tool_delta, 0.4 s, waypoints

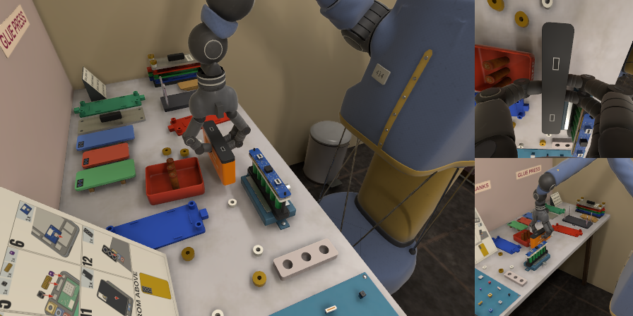R -61 446 546, 0 100 0, 93 0 36, 28, tips 0 -26 157, 15 24 160, -15 25 160. Camera 530, -2 66 75, 100 2 0

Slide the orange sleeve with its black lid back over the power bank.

R484510413500500500485t500516493i500486495m500486495
